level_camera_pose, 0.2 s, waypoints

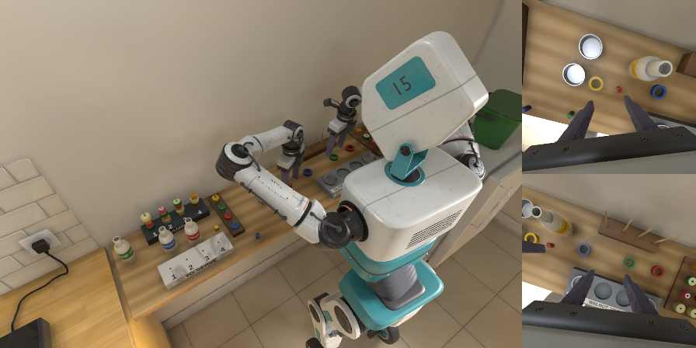R 272 832 958, -9 99 8, 73 2 69, 69. L 79 882 819, 1 100 0, 54 0 84, 72. Base. Camera 921, -3 71 70, 100 4 0
R568708489491599508573502569069 L520720455501600500554500584072 B500500500

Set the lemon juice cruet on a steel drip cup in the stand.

R555704487487599509566502575069 L507721452500600500543500590072
